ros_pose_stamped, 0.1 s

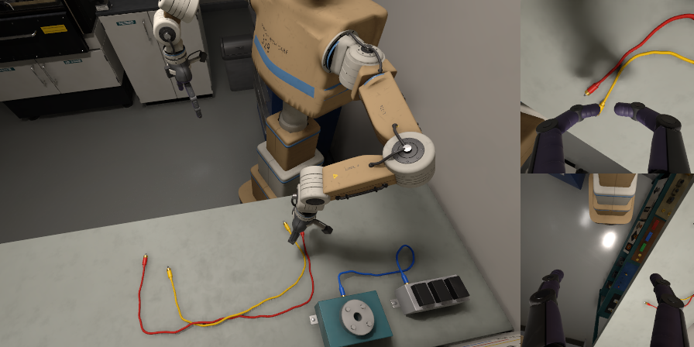R 409 -29 331, 0 0 -100, 0 100 0, 126, tips 0 -74 146, 0 74 147. L 291 447 78, 1 -3 -100, 90 43 0, 18, tips 0 17 130, 0 -17 130. Base. Camera 561 694 941, -27 -49 -83, -86 52 -3
right_pose: {position: {x: 0.4090, y: -0.0286, z: 0.3305}, orientation: {x: 0.000, y: -1.000, z: 0.002, w: 0.001}}
right_gripper: {position: 0.1261}
right_thumb: {thumb_x: 0.0000, thumb_y: -0.0744, thumb_z: 0.1461}
right_index: {index_x: 0.0000, index_y: 0.0736, index_z: 0.1467}
left_pose: {position: {x: 0.2907, y: 0.4469, z: 0.0784}, orientation: {x: 0.534, y: 0.845, z: -0.009, w: 0.013}}
left_gripper: {position: 0.0175}
left_thumb: {thumb_x: 0.0000, thumb_y: 0.0173, thumb_z: 0.1297}
left_index: {index_x: 0.0000, index_y: -0.0168, index_z: 0.1305}
base: {forward: 0.0000, left: 0.0000, turn_left: 0.000}

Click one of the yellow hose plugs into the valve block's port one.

right_pose: {position: {x: 0.4091, y: -0.0285, z: 0.3305}, orientation: {x: 0.000, y: -1.000, z: 0.001, w: 0.001}}
left_pose: {position: {x: 0.2928, y: 0.4174, z: 0.0696}, orientation: {x: 0.679, y: 0.733, z: -0.018, w: 0.015}}
left_index: {index_x: 0.0000, index_y: -0.0169, index_z: 0.1306}
base: {forward: -0.0001, left: 0.0001, turn_left: 0.000}
